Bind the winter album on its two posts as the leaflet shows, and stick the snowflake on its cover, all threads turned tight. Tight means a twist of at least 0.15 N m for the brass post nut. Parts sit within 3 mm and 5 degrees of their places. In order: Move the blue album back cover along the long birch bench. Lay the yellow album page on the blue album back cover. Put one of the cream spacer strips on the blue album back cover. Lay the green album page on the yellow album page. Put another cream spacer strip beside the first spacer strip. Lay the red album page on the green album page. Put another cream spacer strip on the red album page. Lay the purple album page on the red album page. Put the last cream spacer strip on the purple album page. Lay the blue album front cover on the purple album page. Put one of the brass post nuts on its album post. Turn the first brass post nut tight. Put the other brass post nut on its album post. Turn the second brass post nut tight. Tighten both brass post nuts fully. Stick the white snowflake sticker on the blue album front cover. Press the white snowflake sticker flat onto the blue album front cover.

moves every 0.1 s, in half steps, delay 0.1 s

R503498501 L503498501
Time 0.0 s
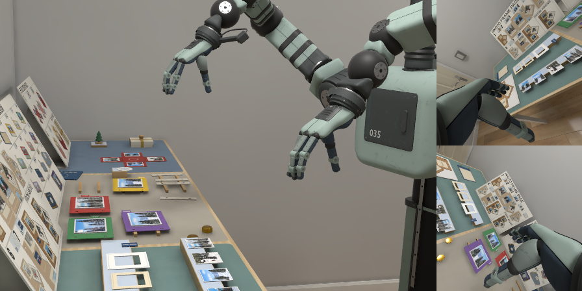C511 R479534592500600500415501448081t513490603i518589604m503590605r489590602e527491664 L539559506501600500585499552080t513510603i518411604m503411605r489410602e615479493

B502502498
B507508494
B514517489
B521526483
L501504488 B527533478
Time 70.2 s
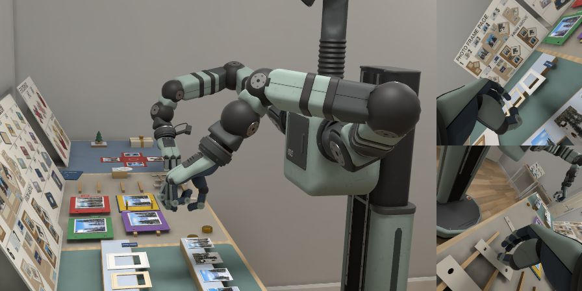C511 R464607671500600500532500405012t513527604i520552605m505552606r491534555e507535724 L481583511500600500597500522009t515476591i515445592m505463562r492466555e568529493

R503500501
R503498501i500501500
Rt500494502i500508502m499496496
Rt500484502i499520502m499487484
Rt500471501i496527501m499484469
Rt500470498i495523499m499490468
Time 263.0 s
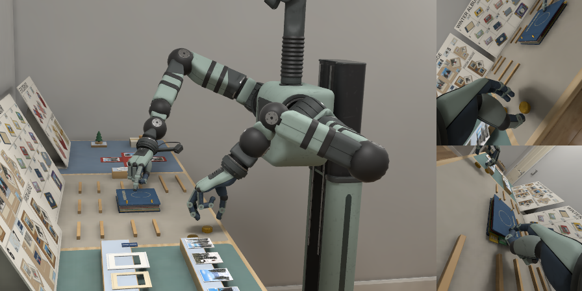C511 R442612657494598479471478407000t528566579i524593602m505534554r492531549e464527745 L492605579500600499600500509037t513485604i520436605m505436605r491467555e578566566

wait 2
Ri500497501 L499508503
R501508502 L500518504502500499500
L500524504
L500526504
L501526502
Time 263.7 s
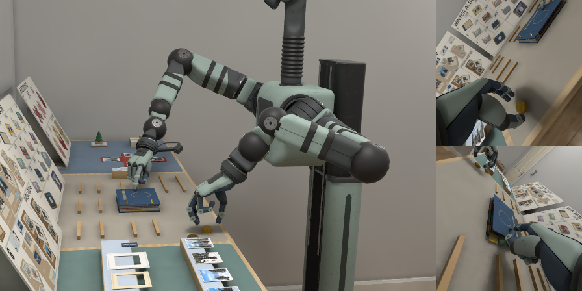C511 R442612657494598479471478407000t528566579i524593602m505534554r492531549e464527745 L492609579500600500600500509037t513485604i520436605m505436605r491467555e579567566

L501522502
R501510502
Ri500497501 L501502502
R502508504
Lt500497500i500503500m500503500
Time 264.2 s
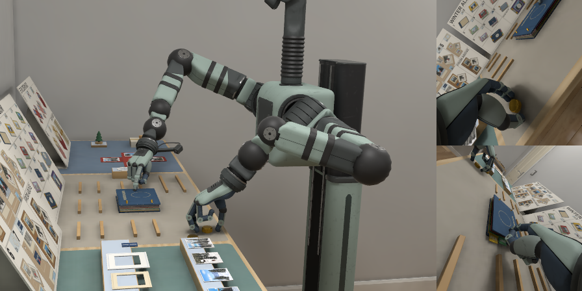C511 R442612657494598479471478407000t528566579i524593601m505534554r492531549e464527745 L492613580500600500600500509036t513485604i520436605m505436605r491467555e580568567

R501508502i500496502 Lt500493500i500507500m500506500
Lt500490500i500510500m500509500
Lt500496500i500505500m500504500
Lt500497500i500505500m500504500
Li500501500m501500500
Lt501494498i499503499m500502499r500499499
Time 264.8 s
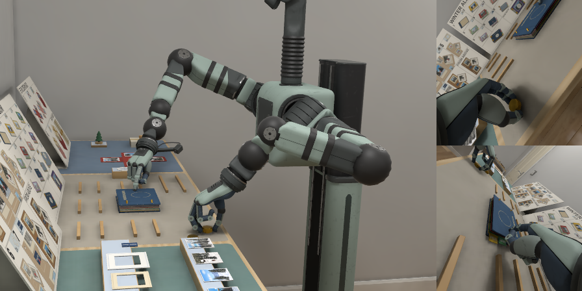C511 R442612657494597479471478407000t528566579i524593602m505534554r492531549e464527745 L492613580500600500600500509021t513478605i520445606m505444605r491467555e580568567

R502510504 Lt501492498i499503499m500502499r500500497
Lt501492498i499505499m500504499
Lr500500498
Ri501496501 L501496502r500500498
L501492502r500500498
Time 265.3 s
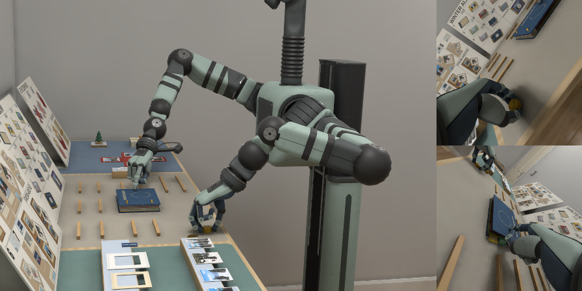C511 R442612657494597479471478407000t528566579i524593602m505534554r492531549e464527745 L492613580500600500600500509019t513477604i520445606m505444605r491466552e580568567

L500484500t500492498r500500498
L500476500r500500498
L501470502i500505498m500504499r500499498
L501466502t501491498r500499498
Ri500495502 L501468502r500499498
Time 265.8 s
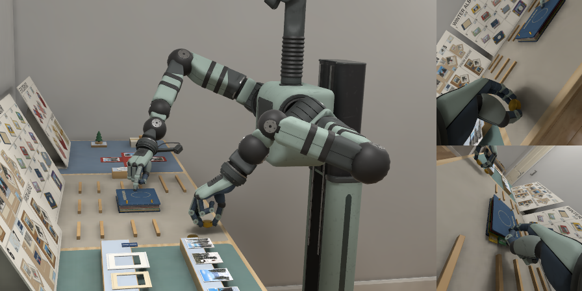C511 R442612657494597479471478407000t528566579i525593601m505534554r492531549e464527745 L492607580500600500600500509019t512477604i520446605m505445605r491466549e578567566

L501472502
L501482502i499505499r500499499
Ri499495502 L501492502t501490498
Lm500505498r500499499
hold
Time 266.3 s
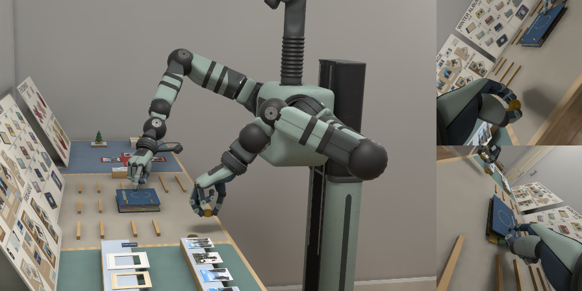C511 R442612657494597479471478407000t528566579i524593602m505534554r492531549e464527745 L492603580500600500600500509019t512476604i520446605m505445605r491464547e577565565

Lt502490497
Ri500495502
hold
L498500501
hold
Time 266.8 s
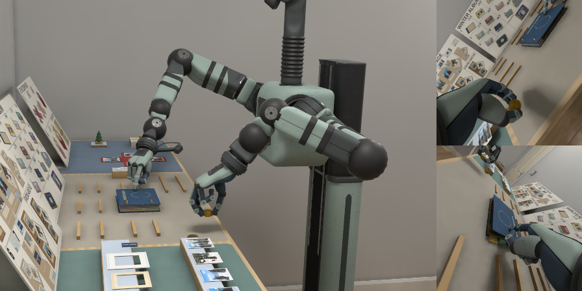C511 R442612657494597479471478407000t528566579i524593602m505534554r492531549e464527745 L492603580500600500600500509019t513476604i520446605m506445605r491464547e577565565

hold
L501498502
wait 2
L495498504500496500500
L489498510501490502500
L478500515500482500500
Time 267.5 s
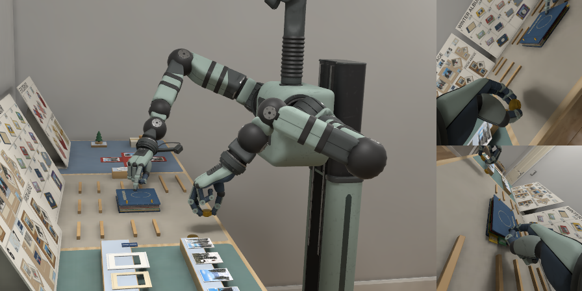C511 R442612657494597479471478407000t528566579i524592602m505534554r492531549e464527745 L490603580500600501599500512019t513476604i520446605m506445605r491464547e576564565

L471500518500474500500
Ri500495502 L463498524500466500500
L460498528500462500500
L457498527500460500500
L456498528501460502500
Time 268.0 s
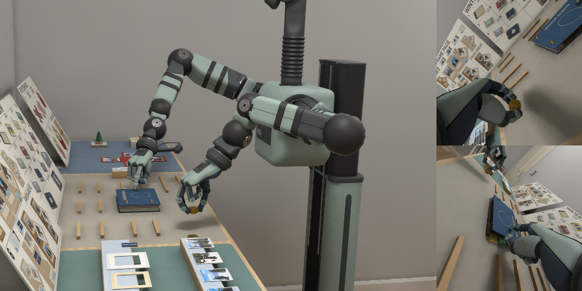C511 R442612657494597479471478407000t528566579i524593602m505534554r492531549e464527745 L481603586500600500591500541019t513476604i520446605m506445605r491464547e558547562

L457498530501460502500e390406526
L457498530500460500500e387400543
L457496527500460500500e392402561
L459498526500460500500e398412575
L459496526500460500500e405422585
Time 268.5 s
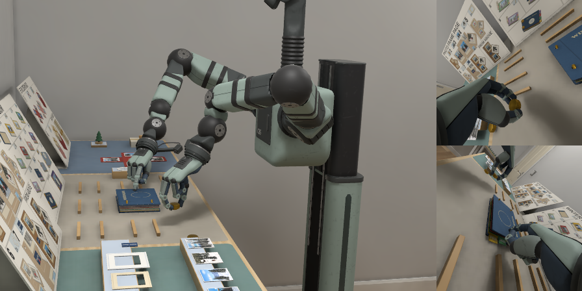C511 R442612657494597478471477407000t528566579i524592602m505534554r492531549e464527745 L470603593500600500571500570019t513476604i520446605m506445605r491464547e530523575

L457498527500460500500e412438591
L457498527501460502500e421450595
L457498527501460502500e429462598
Ri500495501 L459498526500462500500e437474596
L459500526502462499500e444484596
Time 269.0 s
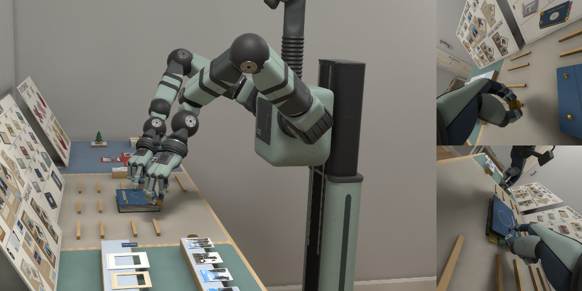C511 R442612657494597478471478407000t528566579i524593602m505534554r492531549e464527745 L458603599500600500541500591019t513476604i520446605m506445605r491464547e510510600

L457500527502460499500e448492596
Ri499494502 L459498526500460500500e451508583
L459498526500462500500e455520573
R503510501i499493502 L460498523500462500500e458526575
L462498523500464500500e463526575
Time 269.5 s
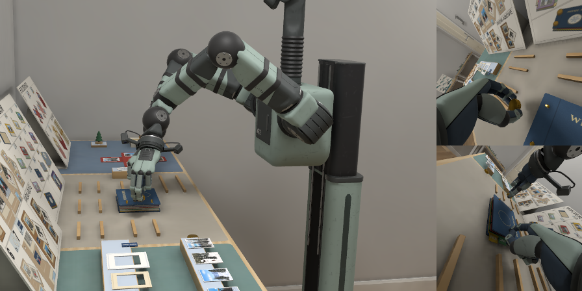C511 R442612657494597479471478407000t528566579i524593601m505534554r492531549e464527745 L447603606500600500506500600019t513476604i520446605m506445605r491464547e498512621

Ri499493503 L467498520500470500500e469528566
Ri499494503 L476500516500478500500e478526546
L486500509500486500500
L495500503
L499500498501498502500
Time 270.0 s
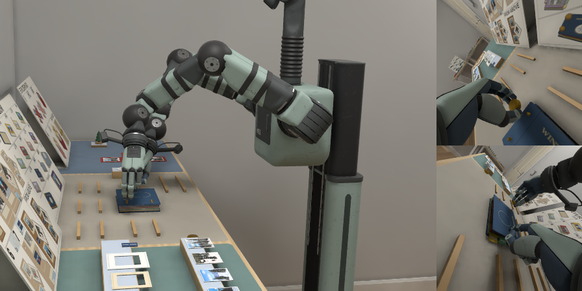C511 R442612657494597478471477407000t528566579i524593602m505534554r492531549e464527745 L441602610500600500489500599019t513476604i520446605m506445605r491464547e492517632

Ri500493502 L502500499
hold
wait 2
L503500496
hold
hold
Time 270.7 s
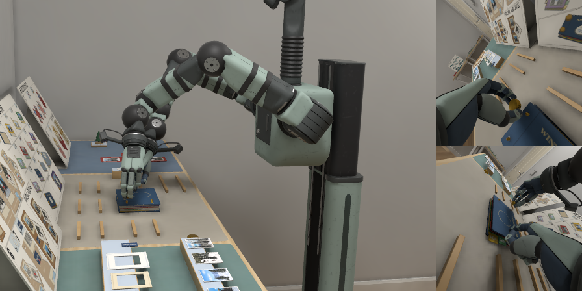C511 R442612657494597478471477407000t528566579i524592602m505534554r492531549e464527745 L441602609499600500488500599019t513476604i520446605m506445605r491464547e493517631

hold
L501502506499500498500
L498504514
L496506520
L496506520502498499500
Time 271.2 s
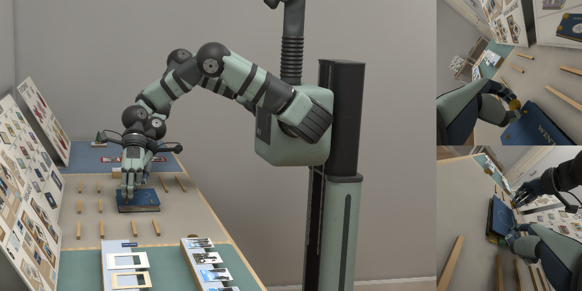C511 R442612657494597478471477407000t528566579i524592602m505534554r492531549e464527745 L440603612500600500488500599019t513476604i520446605m506445605r491464547e492518634

L498510514
L499512507
hold
hold
Ri499493502
